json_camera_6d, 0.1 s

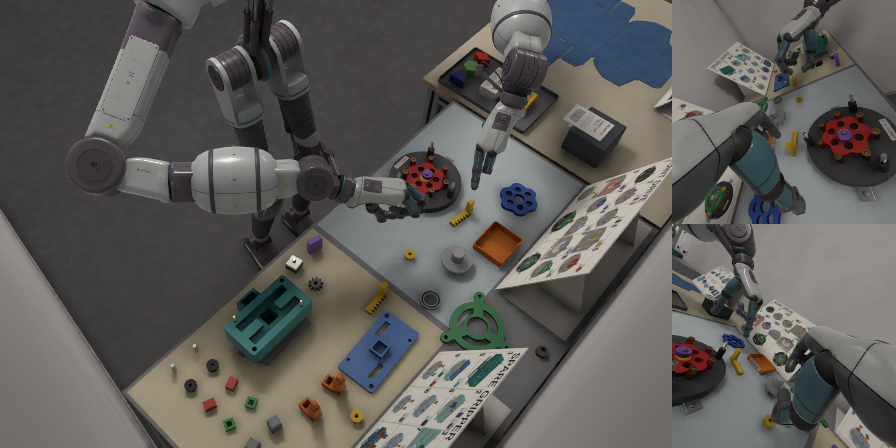R 161 -17 1555, 47 54 70, 87 -18 -46, 17, tips 24 32 133, 26 84 135, 9 55 93. L 360 -147 1658, -4 56 82, 36 -76 54, 74, tips 22 6 153, 21 -122 154, 9 -54 92. Base. Camera 2249, 3 -56 -83
{"right": {"position": [0.161, -0.017, 1.555], "rotation": [0.124, -0.823, 0.555, 0.873, -0.176, -0.456], "gripper": 0.017, "thumb": [0.024, 0.032, 0.133], "index": [0.026, 0.084, 0.135], "middle": [0.009, 0.055, 0.093]}, "left": {"position": [0.360, -0.147, 1.658], "rotation": [-0.931, -0.320, 0.178, 0.364, -0.761, 0.537], "gripper": 0.074, "thumb": [0.022, 0.006, 0.153], "index": [0.021, -0.122, 0.154], "middle": [0.009, -0.054, 0.092]}, "base": [0.000, 0.000, 0.000]}

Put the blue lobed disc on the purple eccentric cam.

{"right": {"position": [0.161, -0.017, 1.554], "rotation": [0.124, -0.822, 0.555, 0.872, -0.177, -0.457], "gripper": 0.018, "thumb": [0.024, 0.031, 0.133], "index": [0.025, 0.085, 0.136], "middle": [0.009, 0.055, 0.093]}, "left": {"position": [0.396, -0.140, 1.656], "rotation": [-0.957, -0.256, 0.140, 0.290, -0.788, 0.544], "gripper": 0.078, "thumb": [0.021, 0.009, 0.153], "index": [0.021, -0.125, 0.154], "middle": [0.009, -0.054, 0.092]}, "base": [0.000, 0.000, 0.000]}
